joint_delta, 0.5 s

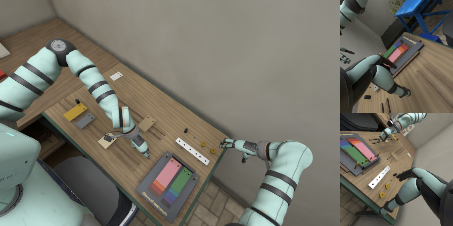R joints 75 68 -46 55 160 -121 -40, 554 -383 1025, 0 0 -100, 0 100 0, 81, tips 13 -10 103, 18 89 104, 3 90 105. L joints 108 38 -98 117 88 -31 27, 348 -83 928, 0 -3 -100, -1 100 -3, 44, tips 13 0 105, 13 -78 105, 6 -37 62. Torso joints 225. Base. Camera 220 -240 1599, 47 24 -85, 61 -79 11

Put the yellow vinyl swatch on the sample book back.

R500500500499500500499500t500500500i500500500m500500500 L460741453662541518334500t500500500i500500500m500500500 B500500500
